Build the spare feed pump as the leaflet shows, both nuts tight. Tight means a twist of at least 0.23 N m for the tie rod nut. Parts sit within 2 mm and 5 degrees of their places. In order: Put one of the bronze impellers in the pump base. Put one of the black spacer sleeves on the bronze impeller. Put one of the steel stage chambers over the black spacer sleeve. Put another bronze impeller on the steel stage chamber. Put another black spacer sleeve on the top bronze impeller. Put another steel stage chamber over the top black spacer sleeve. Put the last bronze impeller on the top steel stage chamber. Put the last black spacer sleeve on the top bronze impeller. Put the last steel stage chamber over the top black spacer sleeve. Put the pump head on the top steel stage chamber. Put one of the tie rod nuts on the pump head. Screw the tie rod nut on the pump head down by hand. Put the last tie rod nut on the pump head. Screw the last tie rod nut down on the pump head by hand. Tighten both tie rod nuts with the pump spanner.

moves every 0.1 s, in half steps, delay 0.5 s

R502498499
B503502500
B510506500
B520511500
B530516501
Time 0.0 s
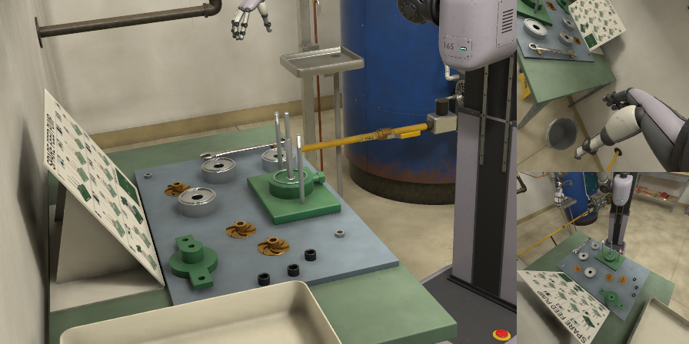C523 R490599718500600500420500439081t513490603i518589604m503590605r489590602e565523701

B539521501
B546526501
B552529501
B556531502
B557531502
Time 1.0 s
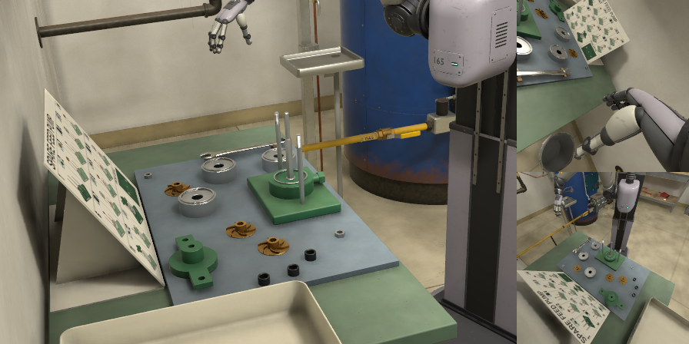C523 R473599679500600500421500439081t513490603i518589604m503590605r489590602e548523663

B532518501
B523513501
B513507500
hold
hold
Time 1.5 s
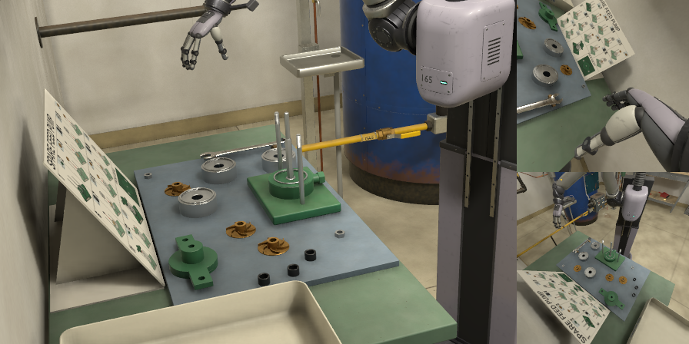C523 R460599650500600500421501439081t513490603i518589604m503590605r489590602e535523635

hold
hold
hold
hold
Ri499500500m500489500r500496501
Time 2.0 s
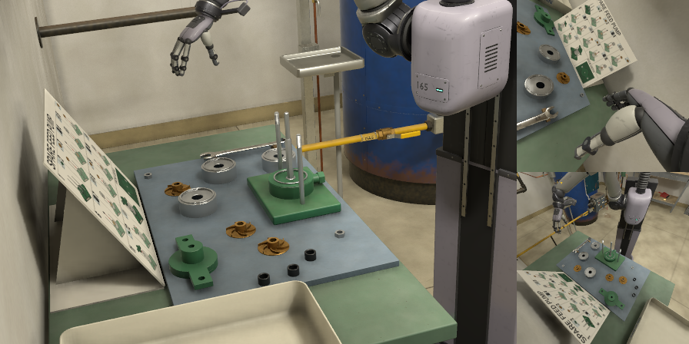C523 R458599644500600500421500439081t513490603i518589604m503590605r489590602e533523628

Ri497500500m500467492r500476499
Ri496500500m501452473r501449481
Ri496500500m502461461r502450459
Rm502480466r503472459
Rr502493472
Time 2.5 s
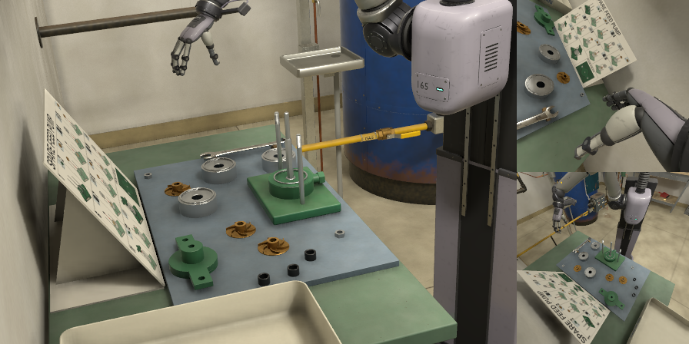C523 R458599644500600500421500439081t513490603i518589604m503587605r489589602e533523628

hold
Rr500500495
R501492497
R500476493r500500499
R497454485
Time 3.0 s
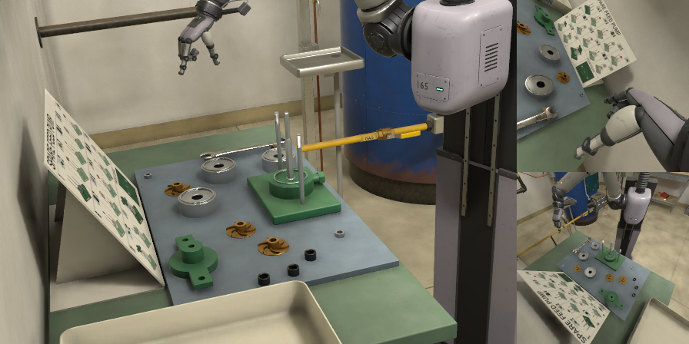C523 R458599644500600500421500439060t513489603i513588604m505537564r491534561e533523628

R495434479
R495422475
R494420473
R494430477
R496454483
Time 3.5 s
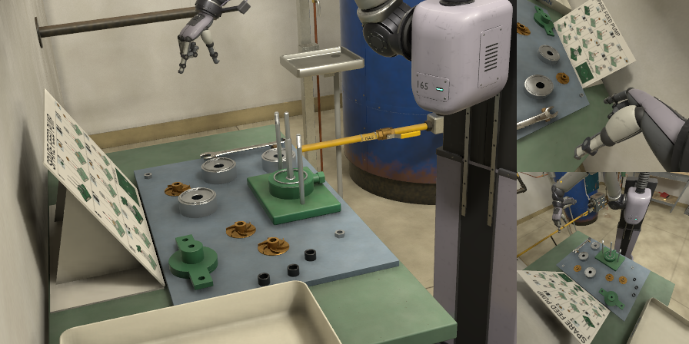C523 R457596643500600500421500439060t513489603i513588604m506537563r492534556e533523626

R499476491
hold
hold
hold
hold
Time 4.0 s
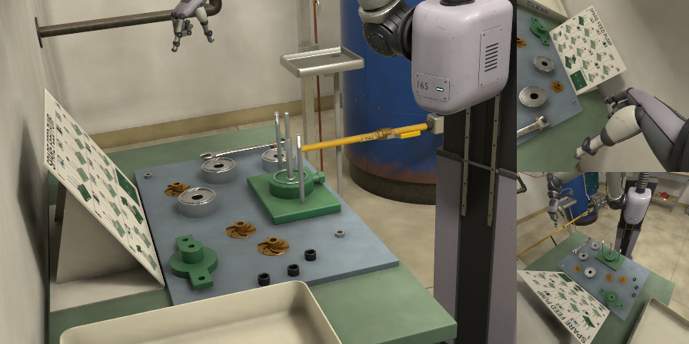C523 R456582638500600500421500439060t513489603i513588604m506537563r492534556e536522622

hold
R503496498
hold
hold
R504498499
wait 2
R502498499
hold
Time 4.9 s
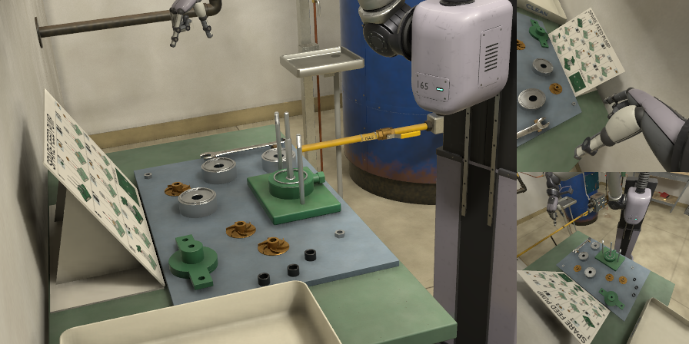C523 R456581638500600500421500439060t513489603i513588604m506537563r492534556e537522621

R499500491497502499500e500498510
R490506475491508494500e496500515
R478512450479516488500e488502525
R465516420468524481500e478506532
R456514394457532476500e472508541
R453504379450534474500e472510544
R459492380449534475500e475510544
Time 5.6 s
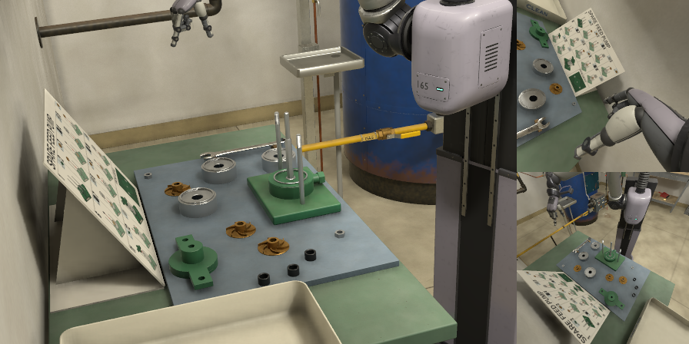C523 R456581638500600499421500439060t513489603i513588604m506537563r492534556e537522622

R467482399456528479500e479510536
R480482431468520485500e486508526
R491488462e494504516
hold
R501496494
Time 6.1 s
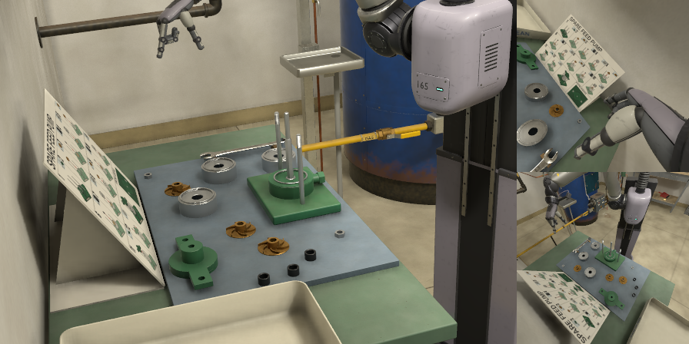C523 R448584619513596474411499455060t513489603i513588604m506537563r492534556e532524629

hold
hold
R503502498t500501500i500499500
R501524494t500508501i500492499
R499550488t500511498i500488493
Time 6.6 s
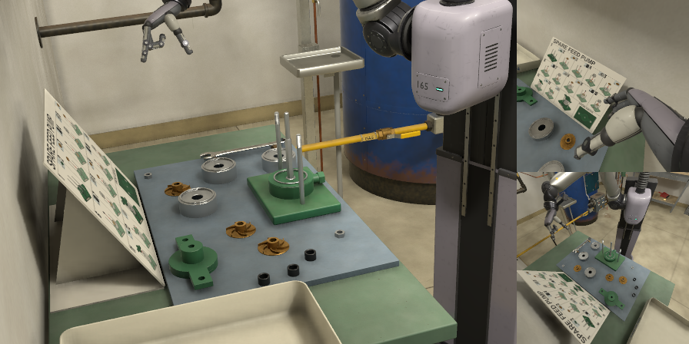C523 R445581607516588456406500465060t513489603i513588604m506537563r492534556e530524633

R497584485t500514492i500489490e472518509
R495610482t500513487i500490487e461528514
R495628479t500510489i500497494e451536521
R494634477t499503494i500497496e445546523
R494636477t500502498i500501500e442554525
R496636476t500503501i501494498m500500499r500500499e440562526
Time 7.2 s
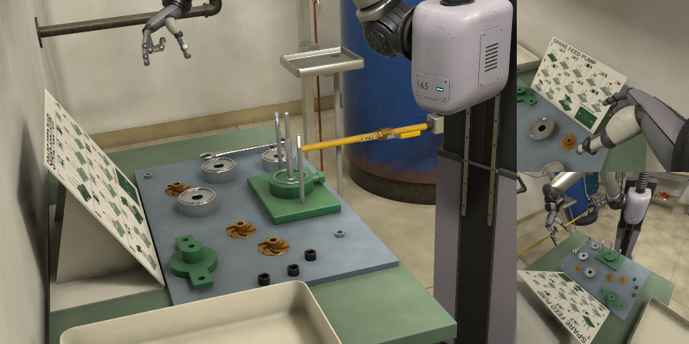C523 R445586606516588456406500465045t513499603i513575602m506537563r492534556e528526633

R496636476t500499500i500498499r500500499e439570527
R495636479t500504500i500495499e440578529
R495630482t500500498i500501500r500500501e443582530
R498620487t500500499m500500501r500500501e450582530
R499600491e459574526
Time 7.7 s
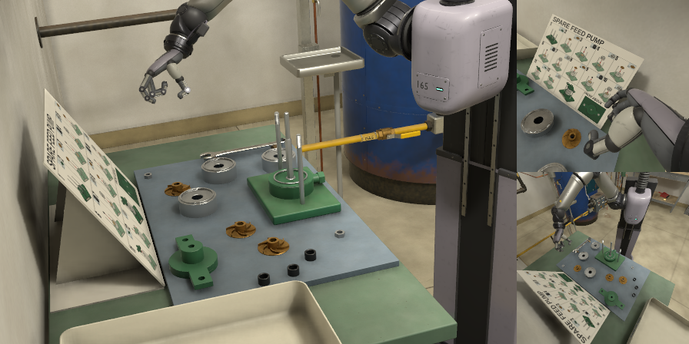C523 R443612602517588456406500465030t513510591i513569592m506537563r492534556e517535637

R502580496
R502552499
R502528499
hold
hold
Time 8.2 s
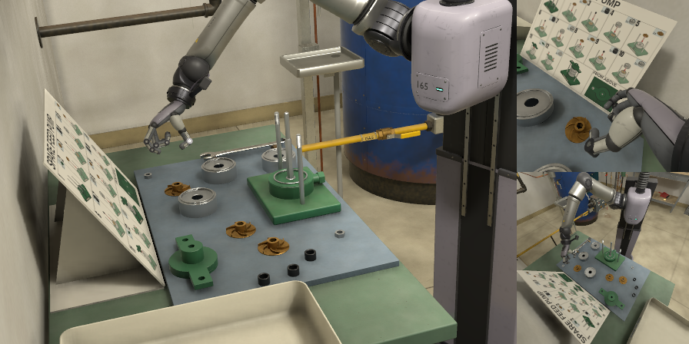C523 R442638598517588456406500465028t513512591i513567591m506537562r492534556e506551642

hold
hold
hold
hold
hold
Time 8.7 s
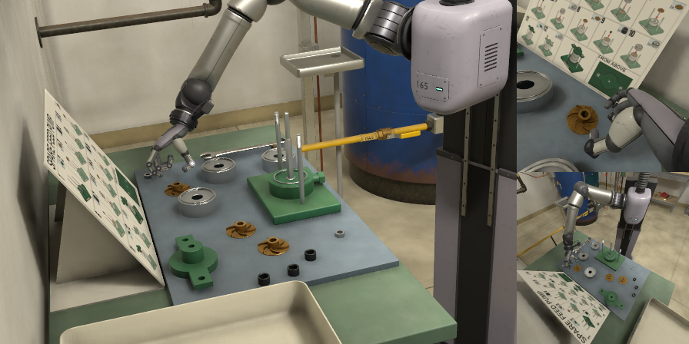C523 R442647598517588456406500465028t513511591i513567591m506537563r492534556e504556644

R504504492500490500500t501505500i500495500
R506510484500478500500
R509516477500468500500
R511518473500464500500t500503500i500498500
R511518473500464500500
R512516475500466500500t500498500
R510512479500470500500t500502499i501494499m500500498r500500499
R508510483500478500500t500501500i500499500m500500499r500500499
R505506489500486500500t500504499i500496499
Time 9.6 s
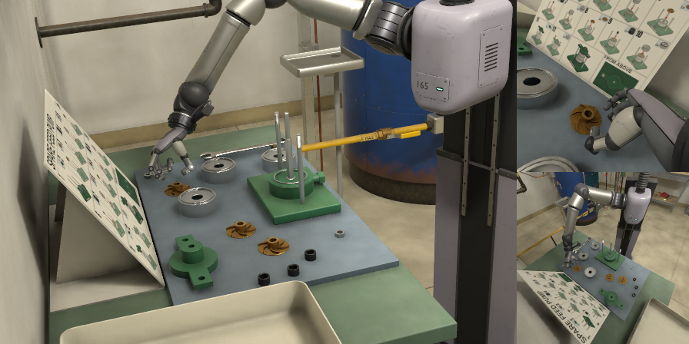C523 R443650595523588459412500452021t514516591i514562591m506537563r492534556e502559639

Rt501500500i499503500m500500501r500500501
Rt500499500r500500501
Ri500503501
Ri500501501
Ri500501501
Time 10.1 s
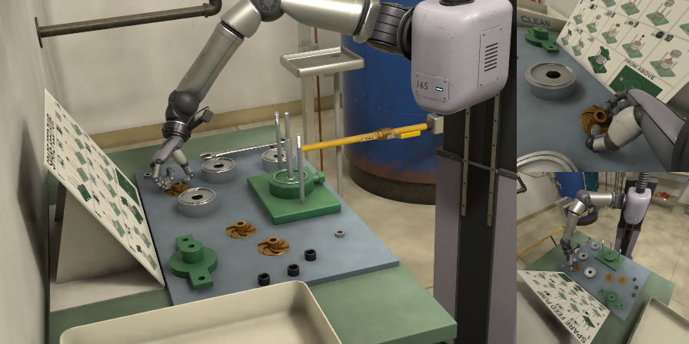C523 R444652592530588464423500437017t514518590i514559591m506537562r492534555e500564634

Rt500504501i500496501
hold
Rt500504500i500495500
Rt500503500i501495500
Ri501495500
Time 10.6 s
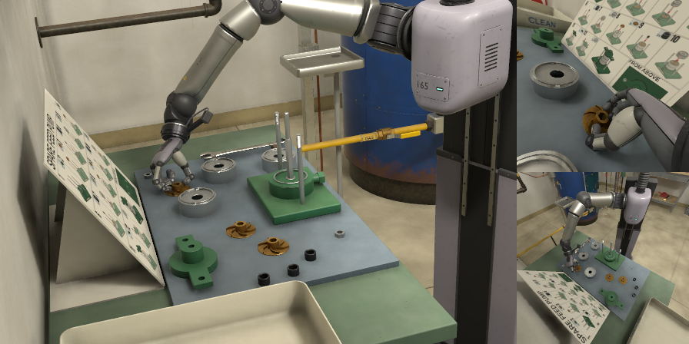C523 R444653591531588464424500435018t514518590i514561591m506537562r492534556e500565634

Rt500502500i500501500
Rt499499499i500499499
Rt499502498i500496498m500500499r500500498
Rt500505498i501492497m500500497
Rt500507498r500500497
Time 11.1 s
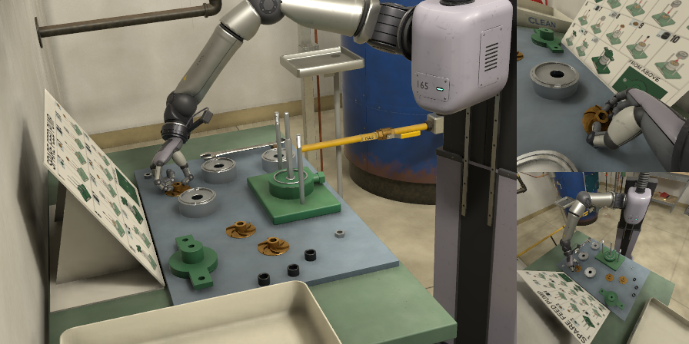C523 R444653591531588464424500435011t515522591i515554592m506537562r492534556e500564634

R504488499500504500500m500500497
R506472498500510500500t500505499i501494498m500500497r500500498e510470515
R520452494500522500500t500502499i500497499r500500498
R540434487499532503500m500500497r500500498
R562422481499542503500r500500498
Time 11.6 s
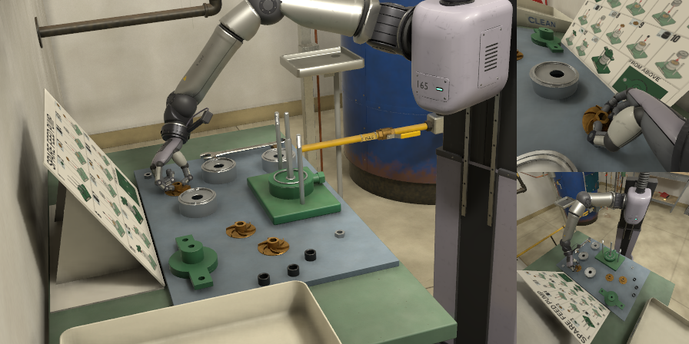C523 R444653591531588464424500435009t515523590i515553591m506537560r492534554e500565634

R580418479500546500500t500503499i501495499m500500497r500500498
R591424477501546497500i501495498r500500498e553480658
R592432475502540496500t500504498i501494497r500501498e544542684
R585434476502536496500t500506497i501493496m500501499e535570660
R582428475502538499500m500501499r500501499e529558606
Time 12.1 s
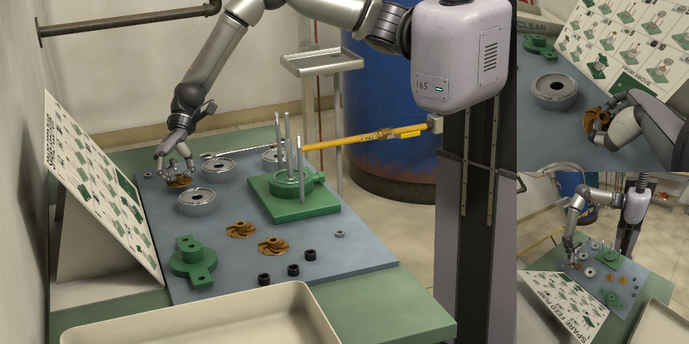C523 R450642589522588458413499451008t515524590i515553591m506537556r492534550e505553640

R586422473501544502500m500501499r500501499e524524556
R591418469501548502500e517494522
R592416471501550502500e513464491
R593418473501550502500e508450470
R593420473501552502500e502450457
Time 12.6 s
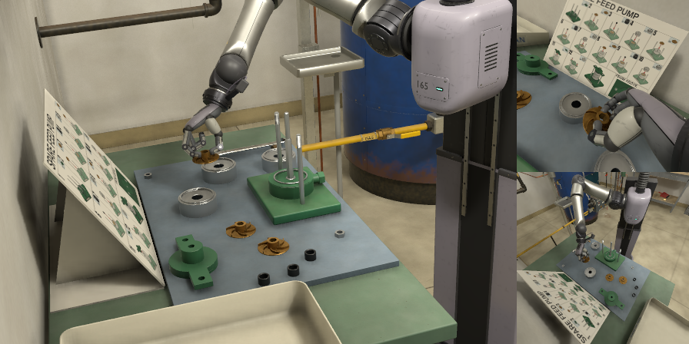C523 R465630585513588454403501475009t515524590i515553591m506537554r492535548e513556669

R594420472501552502500e494456446
R594422472500550500500e500446432
R594422472500550500500e513426416
R592428471500550500500
R581450473502548499500
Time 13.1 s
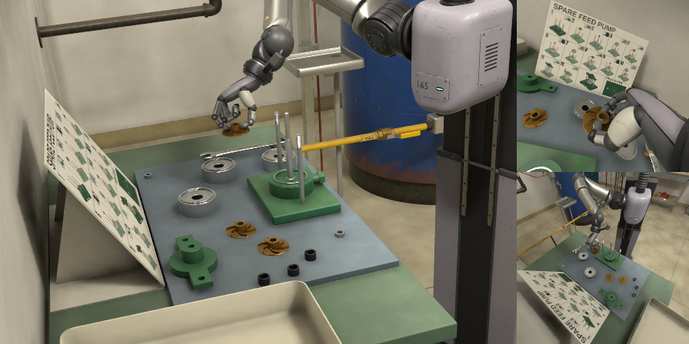C523 R482613579496588453400500509009t515524590i515553591m506538553r492536547e516551668

R565480477502544499500
R543510485502538499500
R523528491500530500500
R511528495500520500500
hold
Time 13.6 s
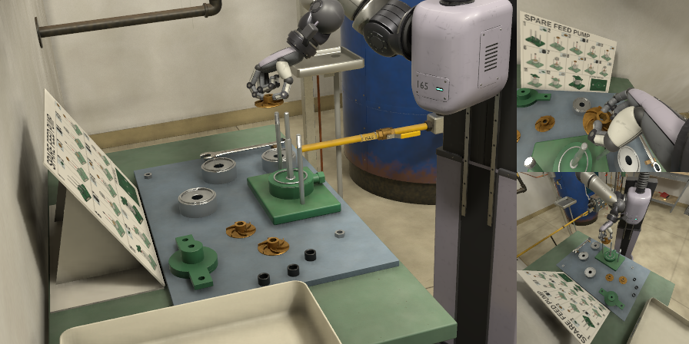C523 R500599574479588457410500543009t515524590i515553591m506538553r492536547e519537652

R502508499
hold
hold
R502500499
hold
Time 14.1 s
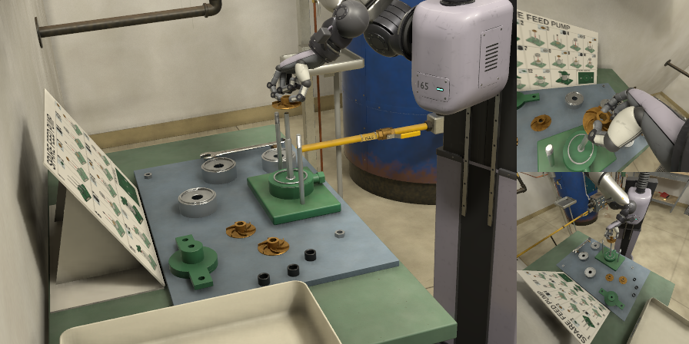C523 R505602572472588463420500560009t515524590i515553591m506538553r492536547e521532639

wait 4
R500500493501488502500
R498506489504476502500
R499522491504474502500e486514507
R500540493502478503500e481518496
R501562497501484502500e475524481
R502580496500486500500e465538473
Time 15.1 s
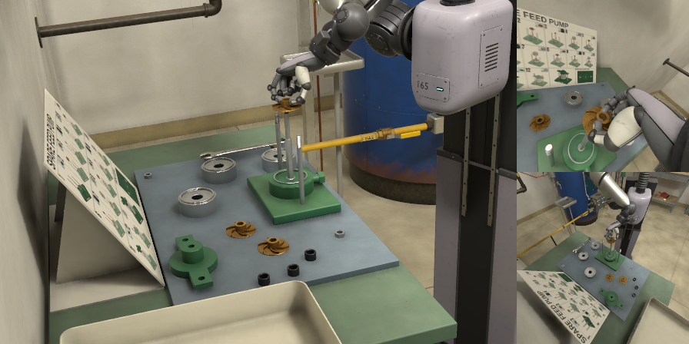C523 R505603572472588463420500560009t515524590i515553591m506538553r492536547e521532639

R503590498500490500500e429588478
R502596499e406634487
R500598500e408658493
R498596501t501503499i501495498e429652493
R501590502t501502499r500501499e450634498
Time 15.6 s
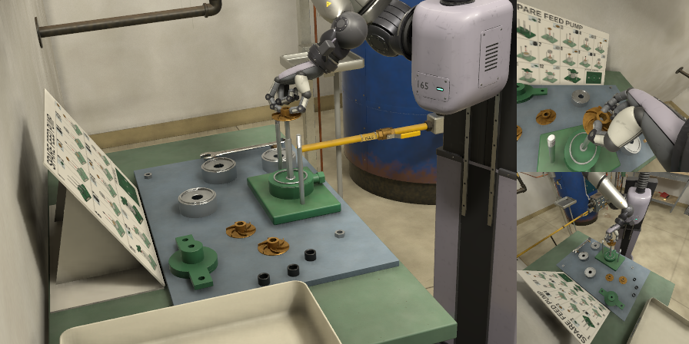C523 R504610571476589460412498548009t515524590i515553591m506538553r492536547e517536638

R503578501i501496499e468610495
R503562501t500501499i500497499e480582499
R503546501m500500501r500499501e491556494
R503528501e497532495
Rr500499502e499514496
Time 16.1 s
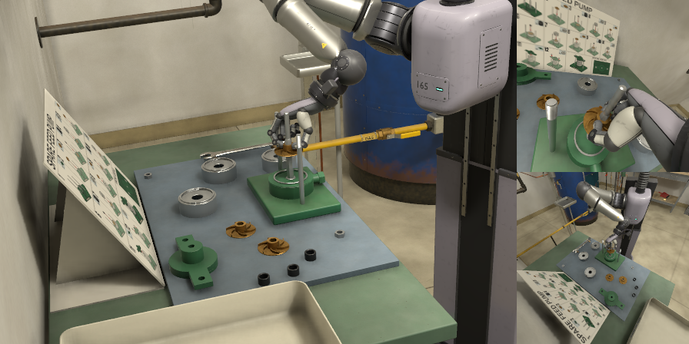C523 R504631571478589460411498545009t515524590i515553591m506538553r492536547e501562635

hold
Rt499502499
Rt499503499i501496498
Ri501495498r500500499
R502500499t500502499i501497499
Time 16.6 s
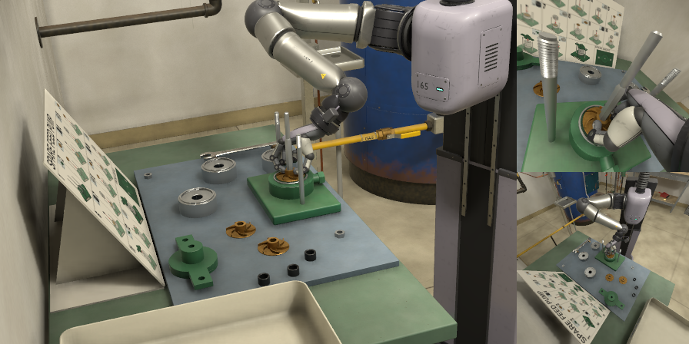C523 R505640571477588459411497545009t515524590i515553591m506538554r492536548e498574635

Rt500499500i499500500r500500501
R502498499t500498500i500502500r500500501
Rt499496501i499503500
R502484499t499495501i499504500
R502460499t499492501i499508500m500499502r500499501
R502428499500498500500t498489500i499512500m500499504r500499504
R502398499t498493500m500499506r500499504e510454536
R502374499500496500500m500500505r500499504e517448542
R502362499500496500500m500500504r500499503e519444545
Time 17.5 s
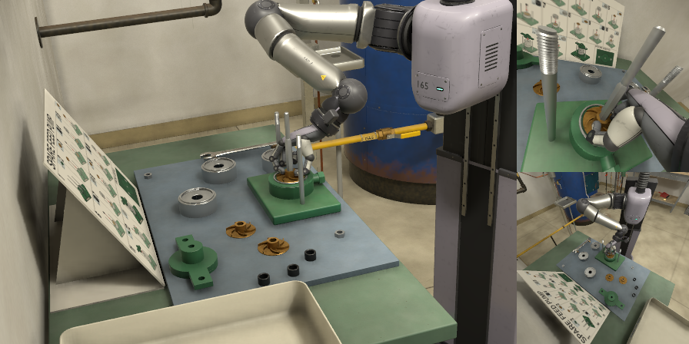C523 R505639571478589460411498545015t515520591i514557591m506538554r492535549e498573635

R504360488500496500500e520442530
R508364470500494500500m500500502e521442505
R513386438r500500501
R518420403499494498500
R521464379499494498500
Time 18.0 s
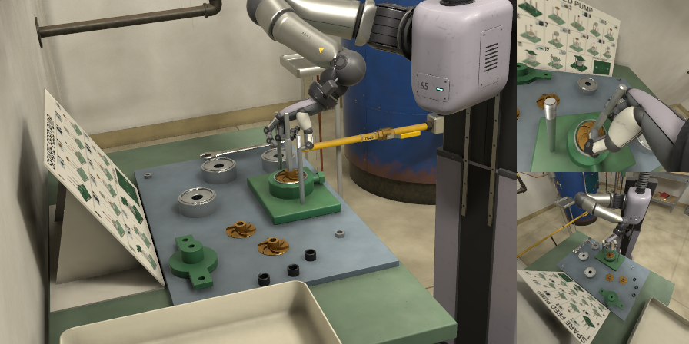C523 R504620571478589459410498543028t513511591i513567591m506537561r492534554e501565642

R521506369e512490376
R520546374500494500500e510514374
R519578390e508534385
R516602407497494499500e509548399
R515618419e508558409
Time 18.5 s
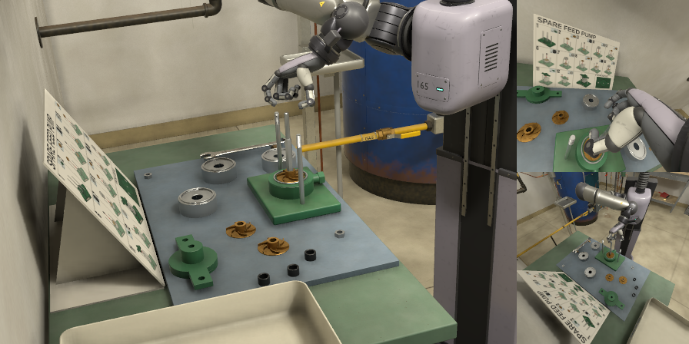C523 R507600555481589458408499540028t513511591i513568591m506537562r492533555e504554633

R513626428497496499500e509564418
R513628430498496501500e515570419
R512626433498494501500e518574427
R512618436
R510604444499496498500
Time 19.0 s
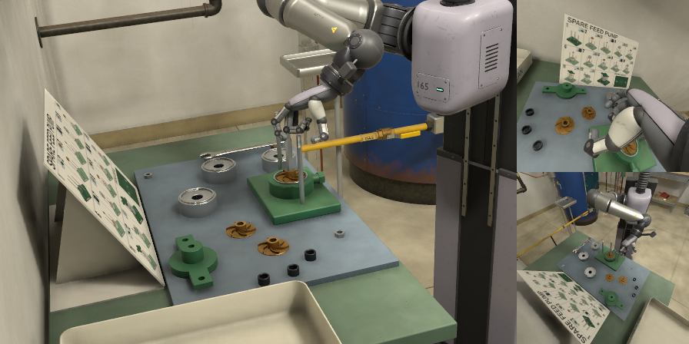C523 R510617535482589457407499537028t513511591i513568591m506537562r492533555e506560611

R510588454499496498500
R509564467
R506538481
hold
hold
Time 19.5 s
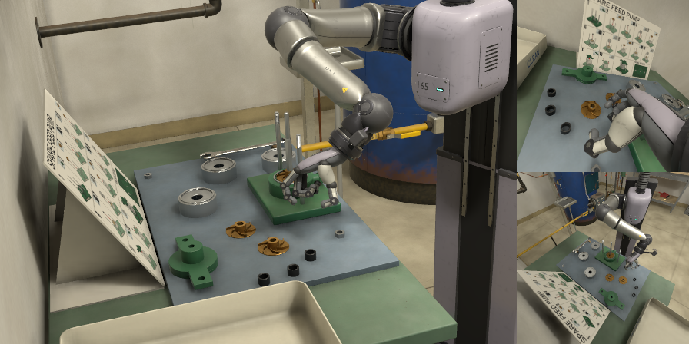C523 R512641522484588456406500535028t513511591i513568591m506537562r492533555e510574595

hold
hold
hold
hold
R501498502
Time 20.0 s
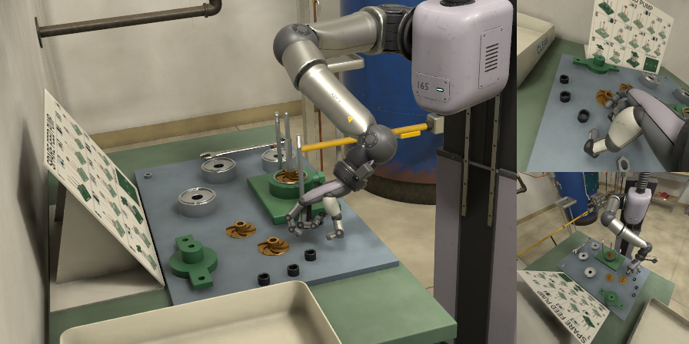C523 R513648518485588456406500533028t513511591i513568591m506537562r492533555e513579591

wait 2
R498508489t500506499i500495500
R492518478
R490526471i500495500
R488526469t501502500i501496500
R492522474i500497500
R492516478
R497510488t500502499i501495498m500500499r500500499
Rt500501500i500500501m499500500r500501500
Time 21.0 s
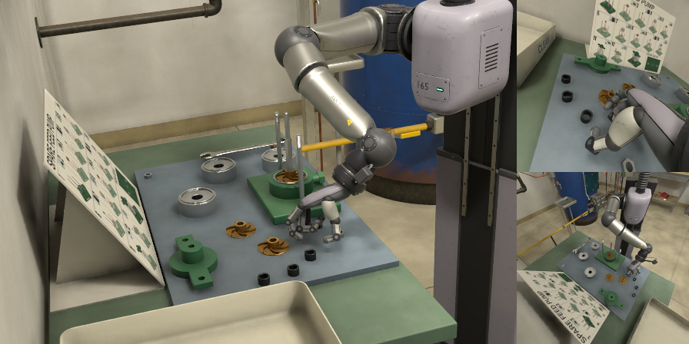C523 R512650516485588456406500533021t513517590i513563591m506537562r492533555e514581589

Ri500501500
Rr500500501
Ri500501500
Rm501500500
Rt500505500i500495500
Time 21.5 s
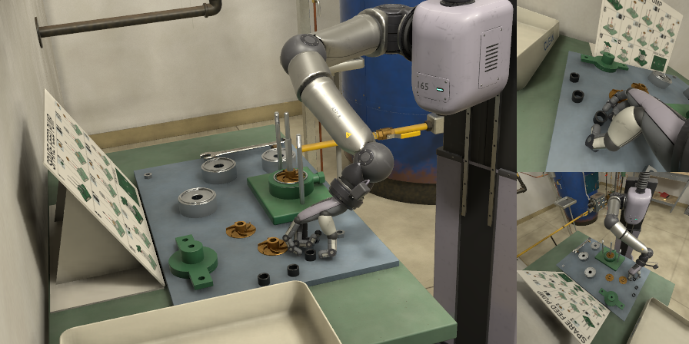C523 R510653512485588456406500533017t514519590i514559591m505537562r492534555e516583587

hold
Ri501495500
Rt501502500i501495500
Ri501495500
Ri500497500
Rt500501499i500498499r500500499
Rt500504498i501496498m500500497r500500497
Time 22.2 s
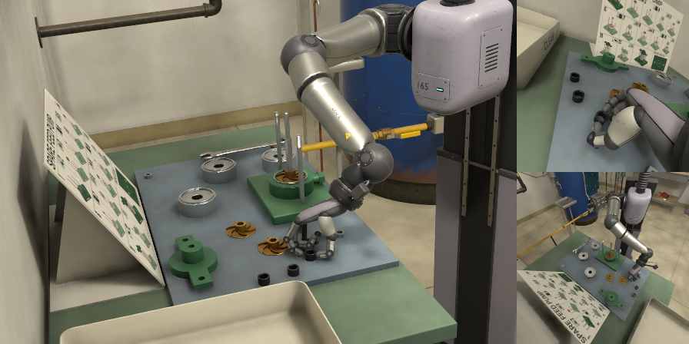C523 R510654512485588456406500533011t514523590i514556591m506537562r492534556e516583587

Rt500507497i501494496
hold
R503488501t500508497i501492496m500500497r500500498
R502468503500502500500r500500498e495488506
R501442516500506500500m500500497r500500498e487472516
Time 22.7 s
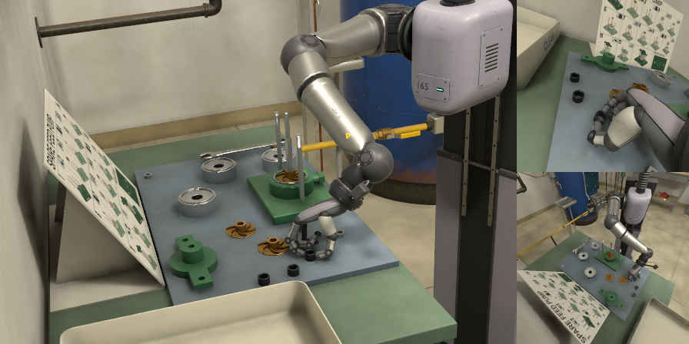C523 R510653512485588456406500533008t515524590i515552591m506537561r492534554e516583587

R499416534500508500500m500500497r500500498e477456530
R496396551500510500500
R496386566500510500500m500500498r500500498
R495380571501512502500
R497378573501512502500m500501498r500501498e476430565
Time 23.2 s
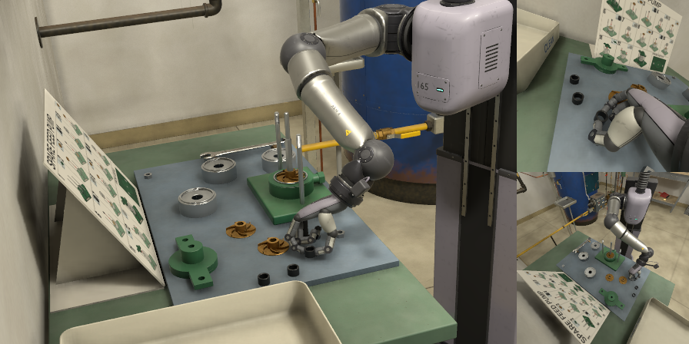C523 R510650512484588456406500534008t514524590i515553591m506537557r492534551e515582588

R496380576501512502500e478436571
R497384580500512500500e482440573
R496392590500512500500e483444582
R494402601500512500500i502491496r500501499e486446590
R495420613500514500500e493442599
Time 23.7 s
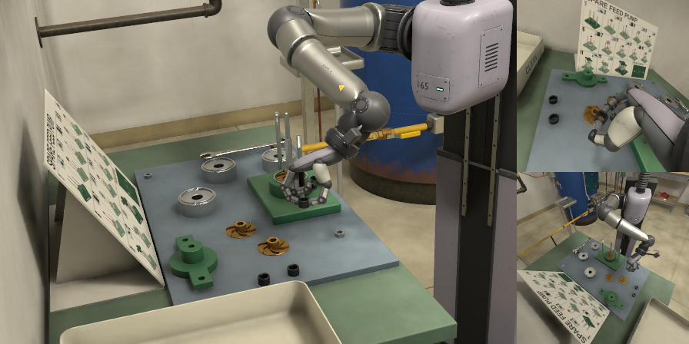C523 R509625526480588457409500542008t514525590i515553591m506537554r492534548e510568598

R493442624501514502500e501438608
R492466627503514501500e505448610
R493486624502512499500
R494498608502510499500
R495506591502508499500
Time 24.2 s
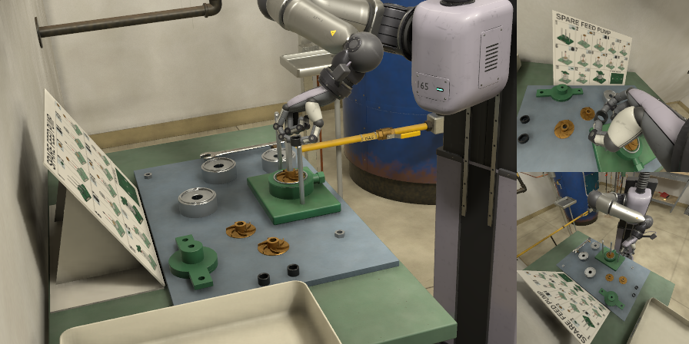C523 R507607543477588458413500549008t514525590i515553592m506538553r492535547e506556616

R497506563502506499500
R499504537
hold
hold
hold
